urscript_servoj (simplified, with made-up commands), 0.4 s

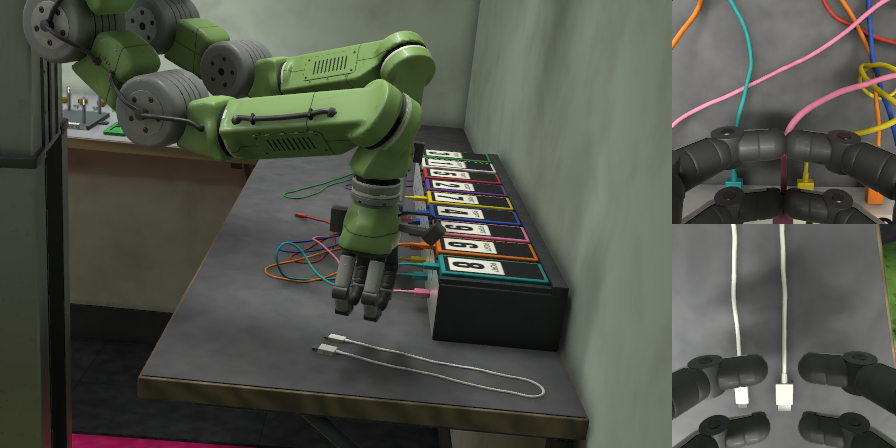R joints 30 -36 81 58 134 129 -142, 385 -374 68, 0 1 -100, -41 -91 -1, 15, tips 18 -16 130, 18 16 131, -18 16 130, -18 -16 131. L joints -36 3 57 47 127 140 63, 455 -81 97, -4 2 -100, 16 99 1, 0, tips 19 7 131, 18 -6 131, -18 -7 130, -18 8 130. Torso joints 749. Base. Camera 190 -1385 523, 14 94 -31, 99 -12 8
right: servoj([0.5273, -0.6310, 1.4075, 1.0177, 2.3397, 2.2501, -2.4869])
right: rq_move(224)
right: set_thumb([0.018, -0.016, 0.130])
right: set_index([0.018, 0.016, 0.131])
right: set_middle([-0.018, 0.016, 0.130])
right: set_ring([-0.018, -0.016, 0.131])
left: servoj([-0.6321, 0.0543, 0.9870, 0.8181, 2.2124, 2.4441, 1.0991])
left: rq_move(255)
left: set_thumb([0.019, 0.007, 0.131])
left: set_index([0.018, -0.006, 0.131])
left: set_middle([-0.018, -0.007, 0.130])
left: set_ring([-0.018, 0.008, 0.130])
set_torso([0.749])
set_base([0.000, 0.000, 0.0000])

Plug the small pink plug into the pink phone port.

right: servoj([0.5279, -0.6348, 1.4168, 1.0178, 2.3344, 2.2594, -2.4933])
right: set_thumb([0.018, -0.016, 0.131])
right: set_index([0.018, 0.015, 0.131])
right: set_ring([-0.018, -0.016, 0.130])
left: servoj([-0.6266, 0.1101, 0.9449, 0.7782, 2.2672, 2.3712, 1.1419])
left: rq_move(254)
left: set_thumb([0.019, -0.013, 0.113])
left: set_index([0.018, 0.024, 0.104])
left: set_middle([-0.018, 0.022, 0.105])
left: set_ring([-0.018, -0.021, 0.105])
set_torso([0.746])
set_base([0.000, 0.000, -0.0001])
